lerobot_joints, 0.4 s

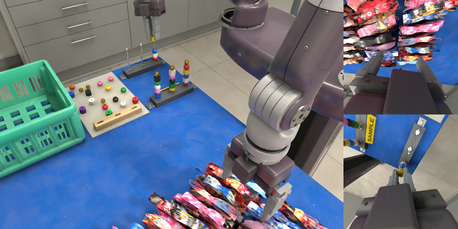R joints 64 16 34 106 10 35 -107, 209 -445 119, 2 19 -98, 55 -82 -15, 17. L joints -2 18 28 114 0 19 2, 373 178 107, 0 0 -100, 0 -100 0, 94. Torso joints 768. Base. Camera 650 329 566, -41 -61 -68, -83 56 0
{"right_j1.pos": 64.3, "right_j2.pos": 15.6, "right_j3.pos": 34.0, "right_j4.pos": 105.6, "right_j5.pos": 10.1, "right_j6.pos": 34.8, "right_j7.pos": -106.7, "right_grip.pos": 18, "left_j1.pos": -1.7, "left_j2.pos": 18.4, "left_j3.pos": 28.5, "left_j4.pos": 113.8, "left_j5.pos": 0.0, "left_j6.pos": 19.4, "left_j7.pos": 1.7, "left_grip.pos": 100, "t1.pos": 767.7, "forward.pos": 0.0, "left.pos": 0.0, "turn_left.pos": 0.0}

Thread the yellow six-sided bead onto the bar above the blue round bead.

{"right_j1.pos": 64.6, "right_j2.pos": 15.3, "right_j3.pos": 35.0, "right_j4.pos": 106.2, "right_j5.pos": 11.2, "right_j6.pos": 32.1, "right_j7.pos": -108.2, "right_grip.pos": 0, "left_j1.pos": -1.7, "left_j2.pos": 18.4, "left_j3.pos": 28.5, "left_j4.pos": 113.8, "left_j5.pos": 0.0, "left_j6.pos": 19.4, "left_j7.pos": 1.7, "left_grip.pos": 100, "t1.pos": 767.8, "forward.pos": 0.0, "left.pos": 0.0, "turn_left.pos": 0.0}
